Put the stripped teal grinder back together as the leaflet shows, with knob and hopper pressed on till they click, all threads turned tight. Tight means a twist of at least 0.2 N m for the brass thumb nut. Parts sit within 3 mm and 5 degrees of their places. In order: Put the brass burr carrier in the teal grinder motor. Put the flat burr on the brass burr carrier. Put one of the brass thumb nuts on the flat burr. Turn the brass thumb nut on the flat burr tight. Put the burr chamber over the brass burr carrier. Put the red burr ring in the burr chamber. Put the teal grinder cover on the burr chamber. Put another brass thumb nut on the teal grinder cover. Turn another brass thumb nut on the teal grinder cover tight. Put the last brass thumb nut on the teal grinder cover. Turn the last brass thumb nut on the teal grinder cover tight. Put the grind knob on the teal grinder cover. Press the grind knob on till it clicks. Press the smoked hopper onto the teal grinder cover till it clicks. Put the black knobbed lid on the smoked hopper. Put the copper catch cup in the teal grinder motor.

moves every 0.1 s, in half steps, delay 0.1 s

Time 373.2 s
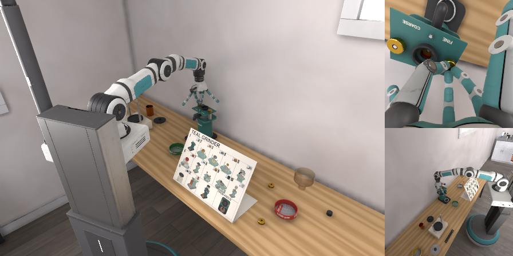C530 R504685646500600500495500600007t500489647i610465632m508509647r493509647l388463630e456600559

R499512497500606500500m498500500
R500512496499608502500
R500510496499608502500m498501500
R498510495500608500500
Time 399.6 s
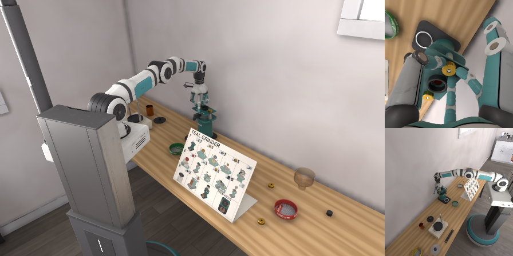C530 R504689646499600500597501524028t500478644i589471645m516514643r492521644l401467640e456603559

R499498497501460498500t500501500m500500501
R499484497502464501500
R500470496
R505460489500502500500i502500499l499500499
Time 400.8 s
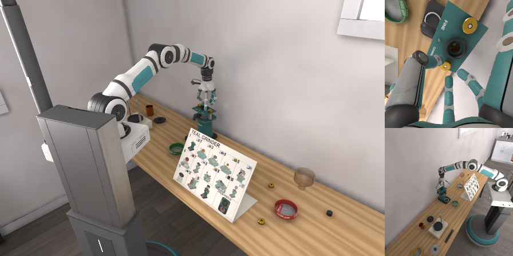C530 R518678627500600501599500514035t500475647i612464629m515521647r485521647l391465633e461580549

R551514417497534501500
R547516426498532499500
R539516436501526498500
R529516449500520500500
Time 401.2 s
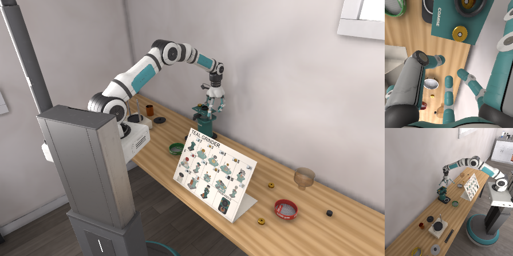C530 R529682610499600500599501488035t500475647i613464629m515521647r485521647l388464629e467575542

R520512463500516500500
R511506479
R502500490498504499500
R499498497
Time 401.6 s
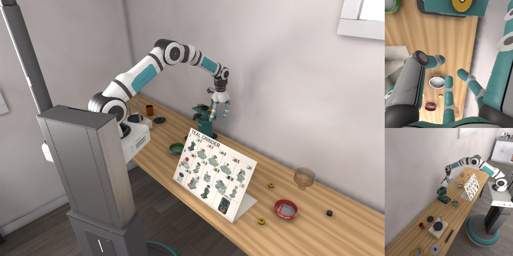C530 R534685602499600500597501477035t500475647i613464629m515521647r485521647l387464629e469574538

R498498499500500500500
hold
hold
B499498500
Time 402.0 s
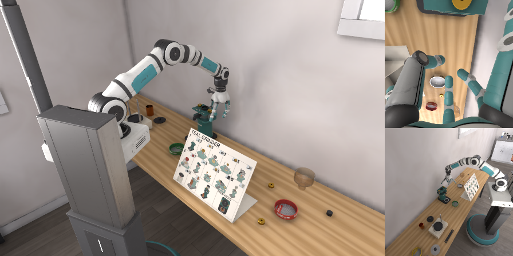C530 R534685602499600500597500476035t500475647i613464629m515521647r485521647l387464629e470574538

B496492500
B493485500
B490478500
B487472500
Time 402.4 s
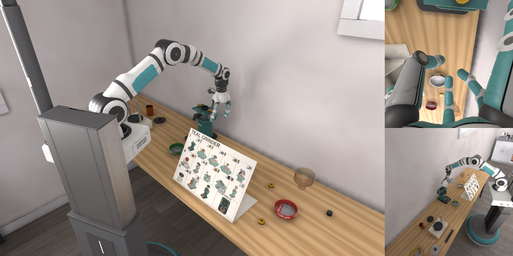C530 R535685599500600500597500476035t500475647i613464629m515521647r485521647l387464629e472574536

B484466500
B482461500
B480456500
B478452500
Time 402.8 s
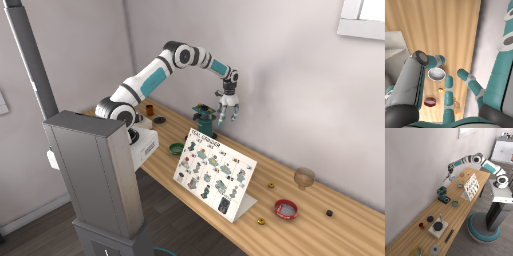C530 R548684586500600500597500476035t500475647i613464629m515521647r485521647l387464629e486574520

B476449500
B476447500
B475446500
B475446499
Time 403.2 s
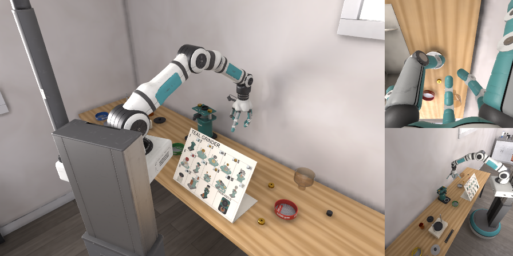C530 R563685570500600500597500476035t500475647i613464629m515521647r485521647l387464629e498574506

B475446499
B476448500
B477450500
B478454500
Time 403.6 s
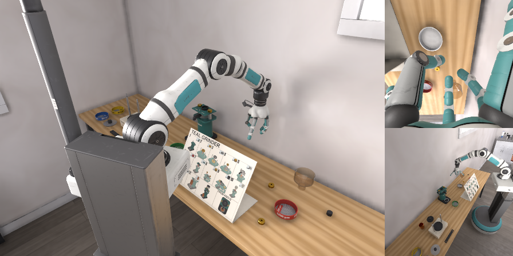C530 R580685550499600500597501476035t500475647i613464629m515521647r485521647l387464629e516574487

B480458500
B483462500
B486467500
B488474500
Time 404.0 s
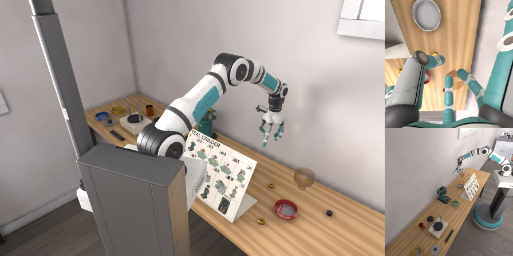C530 R596685533499600500597501476035t500475647i613464629m515521647r485521647l387464629e532574469

B491481500
B494488500
B497494500
hold
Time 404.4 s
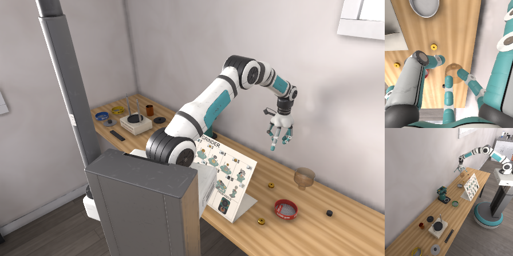C530 R601685527499600500597501476035t500475647i613464629m515521647r485521647l387464629e536574464

hold
hold
hold
R509506482500506500500
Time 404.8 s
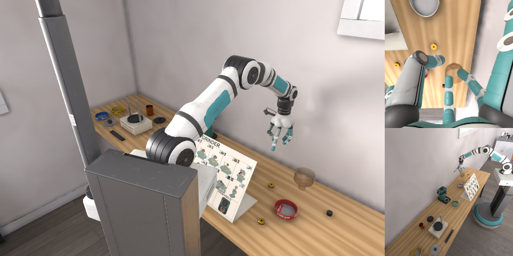C530 R601685528499600500597500476035t500475647i613464629m515521647r485521647l387464629e536574464

R520516467500510500500
R531526450500516500500
R538532438501520498500
R545540426501524498500
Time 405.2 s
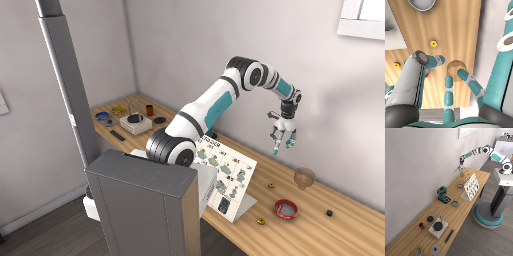C530 R605688522499600500595500469035t500475647i613464629m515521647r485521647l387464629e539575462

R550546421500528500500
R553546418500528500500
R555544419501528498500
R557542419501528498500
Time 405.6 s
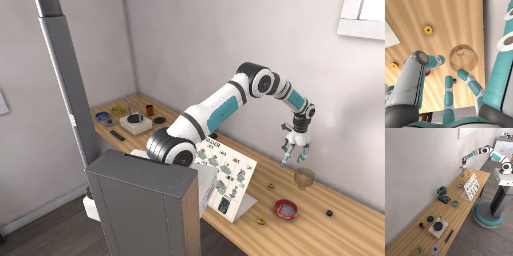C530 R616698505499600500587500451035t500475647i613464629m515521647r485521647l387464629e546579456

R554546421500528500500
R551550422500528500500
R551554423500528500500
R549556423499528497500
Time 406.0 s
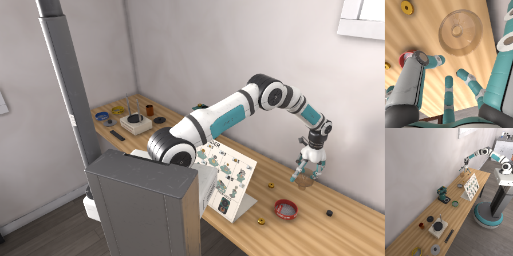C530 R628708488499600500575501434035t500475647i613464629m515521647r485521647l387464629e554588448

R546558424499528497500
R545556428501526498500
R542554433500526500500
R533548445500522500500
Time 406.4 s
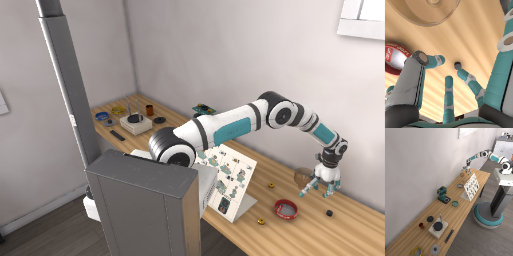C530 R639721472500600500560501420035t500475647i613464629m515521647r485521647l387464629e561601441

R524540456499516497500
R515530474499512497500
R506522485
R500512494500502500500
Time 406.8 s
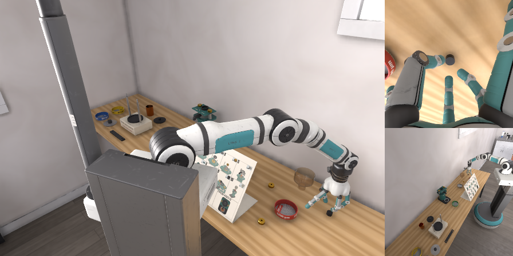C530 R646732462500600500548500412035t500475647i613464629m515521647r485521647l387464629e564614436

hold
hold
hold
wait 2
R497496503
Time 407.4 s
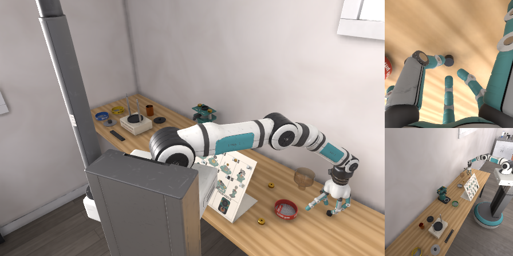C530 R646733462500600500547500412035t500475647i613464629m515521647r485521647l387464629e564615435

hold
hold
hold
R497516497
R498534495
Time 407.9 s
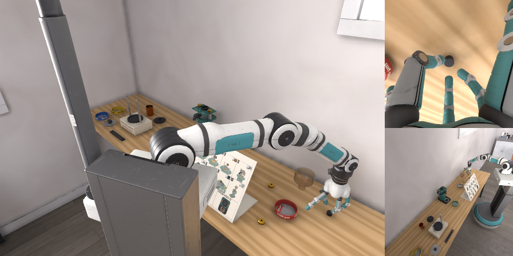C530 R646733462500600500547500412035t500475647i613464629m515521647r485521647l387464629e564616436

R496540494
R497532497
R498518499
R498504499
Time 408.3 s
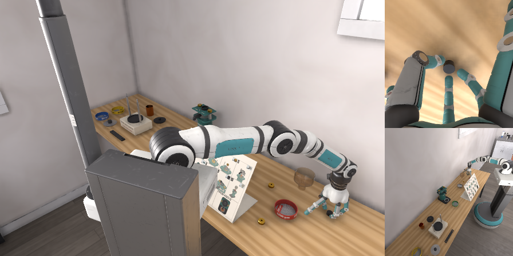C530 R645741461499600500547500412035t500475647i613464629m515521647r485521647l387464629e563625435

hold
Rt500502500m499498500r502498500
Rt500505500m497495500r503495500
Rt500505500r503495500
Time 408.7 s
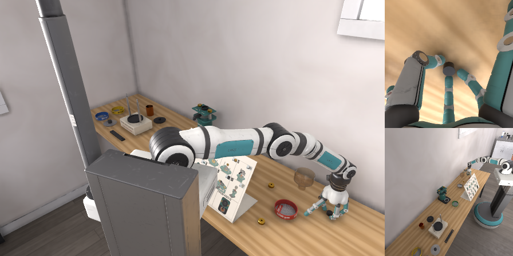C530 R646741461500600500547500412034t500475647i613464629m515521647r485521647l387464629e563625435

Rt500505500m497495500r504495500
Rt500505500m497495500r504495500
Rt500502499i500500501m498498499r502497499
Rt500507496i497501503m495494496r504494496l503501503
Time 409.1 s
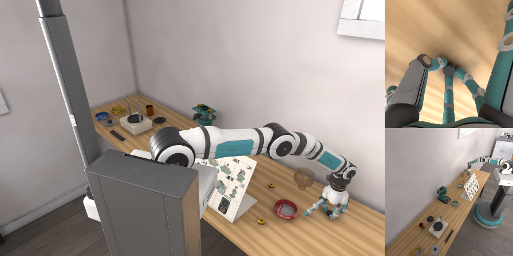C530 R646741461500600500547500412021t500481647i613464629m511515648r489515648l387464629e563624435

Rt500513492i494501505m493491493r507490493l506502505
R498494499t500515491i494502505m492489492r508489492l506502505
R496476500t500514492i494502505m493490493r508490493l506502505
R493456501i494502505l506502505
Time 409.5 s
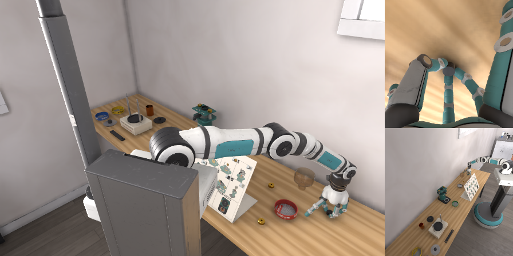C530 R646741461500600500547500412018t500483646i608465633m510514646r490513646l393465634e563622435

R484436513501502498500i494502505l506502505
R472424525i494502504l506502504
R457418543i494502504l506502504
R445422555i493502504l507502504
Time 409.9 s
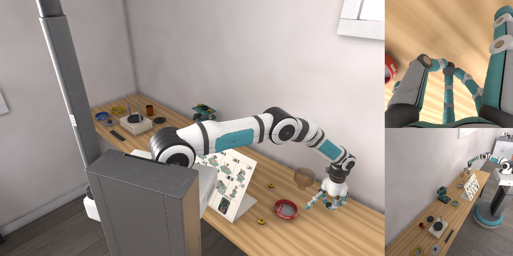C530 R642727465501600500547500411018t500483646i600468639m510514646r490514646l400468639e562602438

R439428564i493502504l507502504
R440434568i494502504l506502503
R441442575499502502500i495502503l505501502
R443448581l504501502
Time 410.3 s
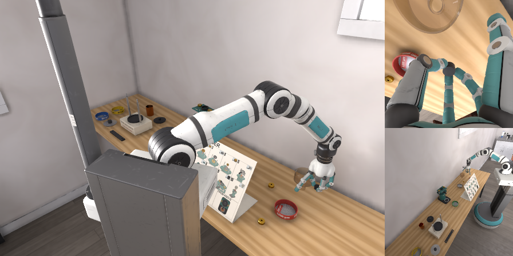C530 R631714478501600500547500412018t500483646i594470643m510514646r490514646l407470643e557588444

R442454584i499500500
R438456583
R434460581i499500500
R433460579
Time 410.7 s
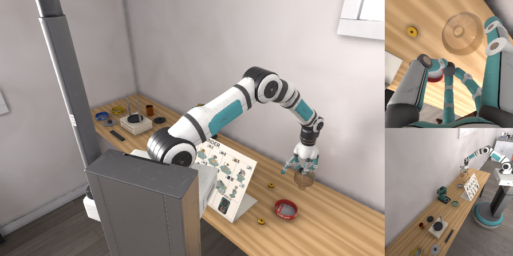C530 R618704496500600500546500411018t500483646i591470644m510514646r490514646l410471645e549580452

R434454577502502501500
R434448572
R436442571
R439442570
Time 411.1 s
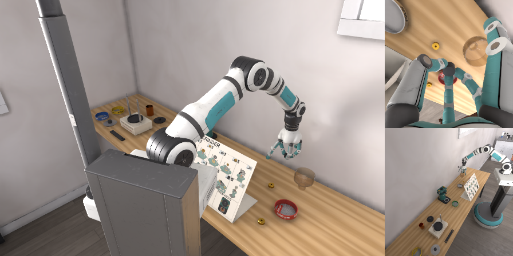C530 R604694513500600500545500411018t500483646i590471645m510514646r490514646l411471645e540573459

R446446564
R453452557
R463460543500502500500
R473470530
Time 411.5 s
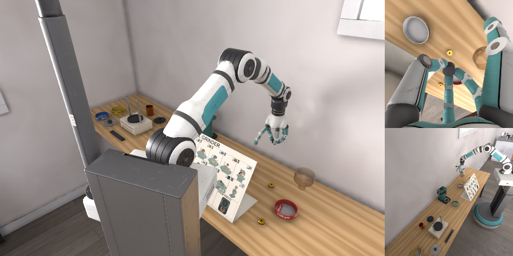C530 R592683527500600500545500411018t500483646i590471645m510514646r490514646l411471645e532568464

R485482515
hold
hold
hold
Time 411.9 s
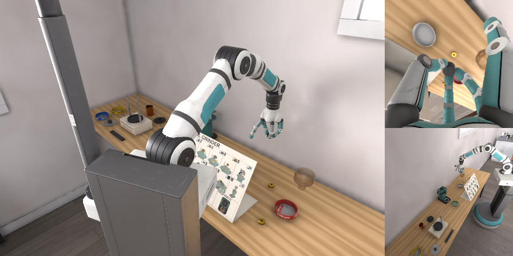C530 R589679532500600500544500410018t500483646i590471645m510514646r490514646l411471645e529566465

hold
hold
R502500496
hold
hold
